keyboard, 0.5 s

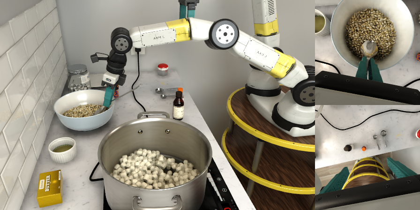R 117 253 1100, 0 100 0, -15 0 99, 110. L -197 498 916, -28 96 6, 19 0 98, 8. Camera 607, 0 49 87, 100 0 0

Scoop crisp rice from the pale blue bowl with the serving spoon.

L> a45 f26 w10 i1 j6 x8
